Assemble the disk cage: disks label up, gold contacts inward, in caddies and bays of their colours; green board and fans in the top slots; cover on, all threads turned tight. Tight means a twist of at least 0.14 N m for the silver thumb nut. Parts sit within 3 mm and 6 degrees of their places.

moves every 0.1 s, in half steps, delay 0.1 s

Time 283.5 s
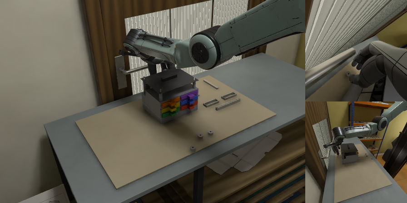C532 R501649522513599495563496577025t519534648i531578650m509578650r487548580e534576436

R500520500e500522500
Re498508499
hold
R500498500
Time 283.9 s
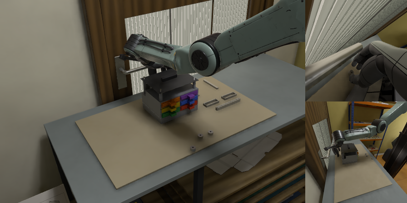C532 R501652522513599495563496577025t519534648i531578650m509578650r487548580e534581435

hold
hold
R500512500501502498500
R502522501500504496500
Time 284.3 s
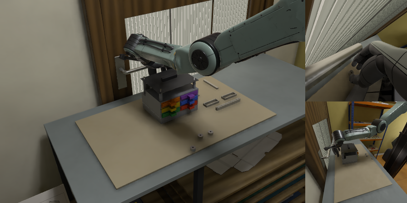C532 R501652522513599495563496577025t519534648i531578650m509578650r487548580e534580435

R502522501
R500516500500502500500
R501512498
hold
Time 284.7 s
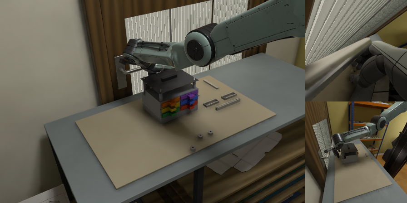C532 R501656522515599494565495576025t518534648i531578650m509578650r487548580e531575438

Rt501499501
Rt501499501
Rt501500501i500499500m500498500
Rt501504500i500496500m500495500
Rt501505500i500492500
